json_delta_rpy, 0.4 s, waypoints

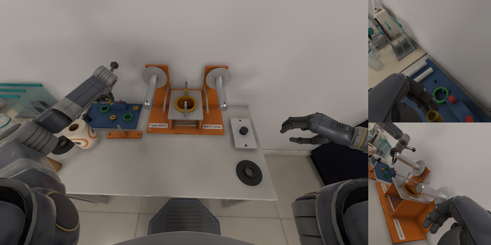R 348 -362 261, 31 35 -88, 59 66 47, 30, tips 14 25 124, 23 70 125, 6 69 126, -10 40 66, -22 39 60. L 638 401 140, 20 -4 -98, -22 -98 0, 12, tips 15 -32 124, 24 -58 126, 6 -60 125, -10 -40 58, -21 -40 53. Base. Head 0 54. Camera 106 0 671, 58 0 -81, 0 -100 0

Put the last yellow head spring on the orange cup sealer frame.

{"right": {"position": {"x": 0.3, "y": -0.1, "z": -0.2}, "thumb": {"thumb_x": 0.0, "thumb_y": 0.1, "thumb_z": 0.0}, "index": {"index_x": 0.1, "index_y": 0.3, "index_z": -0.4}, "middle": {"middle_x": 0.3, "middle_y": 0.5, "middle_z": -0.3}, "ring": {"ring_x": -0.1, "ring_y": 0.2, "ring_z": 0.1}, "little": {"little_x": 0.2, "little_y": 0.0, "little_z": 0.0}}, "left": {"position": {"x": -17.3, "y": -61.6, "z": 77.9}, "rotation": {"roll": 0.1, "pitch": 0.0, "yaw": -16.8}, "grip": 0.00, "thumb": {"thumb_x": 1.9, "thumb_y": -12.1, "thumb_z": -3.0}, "index": {"index_x": -1.5, "index_y": 7.7, "index_z": -2.6}, "middle": {"middle_x": -0.1, "middle_y": 4.5, "middle_z": -1.6}, "ring": {"ring_x": -1.0, "ring_y": -1.5, "ring_z": -1.8}, "little": {"little_x": 0.1, "little_y": -0.8, "little_z": -1.4}}, "base": {"forward": 0.2, "left": 0.0, "turn_left": 0.0}}
